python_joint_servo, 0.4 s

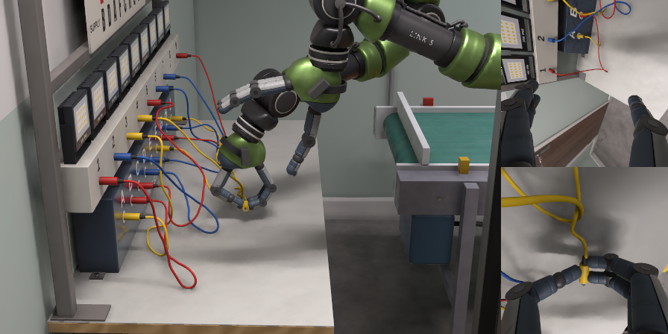R joints -34 -3 84 -14 -45 -150, 432 7 24, -5 7 -100, -98 -21 4, 5, tips 0 -12 127, 12 11 130, -12 10 130. L joints 6 -26 140 0 -109 0, 389 252 260, 71 7 -70, -70 -7 -71, 126, tips 0 75 145, 12 -74 147, -12 -74 147. Torso joints 733. Base. Camera 336 1356 645, 6 -93 -37, -100 -6 -2
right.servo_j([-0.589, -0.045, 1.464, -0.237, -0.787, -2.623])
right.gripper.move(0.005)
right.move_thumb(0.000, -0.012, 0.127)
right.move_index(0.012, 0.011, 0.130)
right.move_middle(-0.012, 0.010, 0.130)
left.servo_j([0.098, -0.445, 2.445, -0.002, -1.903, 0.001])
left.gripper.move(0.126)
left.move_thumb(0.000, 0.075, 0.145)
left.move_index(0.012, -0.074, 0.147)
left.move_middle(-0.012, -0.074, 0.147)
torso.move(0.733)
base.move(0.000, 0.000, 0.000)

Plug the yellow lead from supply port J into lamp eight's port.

right.servo_j([-0.649, -0.221, 1.748, -0.538, -1.141, -2.008])
right.gripper.move(0.000)
right.move_thumb(0.000, 0.000, 0.120)
right.move_index(0.012, -0.001, 0.123)
right.move_middle(-0.012, -0.001, 0.123)
left.servo_j([0.098, -0.444, 2.444, -0.002, -1.905, 0.001])
base.move(0.000, 0.000, 0.001)
